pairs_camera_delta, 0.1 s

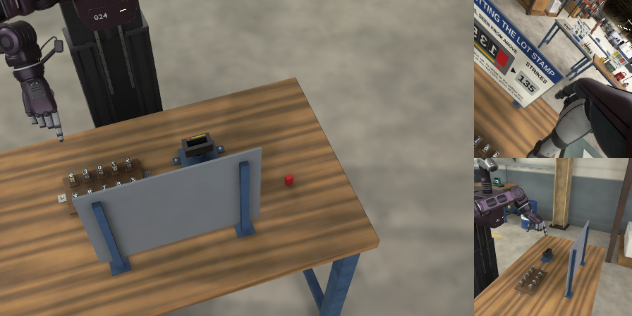R -408 -80 1380, 2 57 82, 39 75 -53, 60, tips 13 -11 103, 13 89 104, 5 36 63, -8 34 56, -18 32 50. Base. Camera 1461, -1 -58 -82

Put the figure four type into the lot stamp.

position x=-1 y=+3 z=+7 rotation rx=-0.1 ry=-0.1 rz=+0.0 grip=-2 thumb thumb_x=+0 thumb_y=+3 thumb_z=+1 index index_x=+0 index_y=-3 index_z=+1 middle middle_x=+0 middle_y=-1 middle_z=+1 ring ring_x=+0 ring_y=+0 ring_z=+0 little little_x=+1 little_y=+0 little_z=+0 | base forward=+0 left=+0 turn_left=+0.0
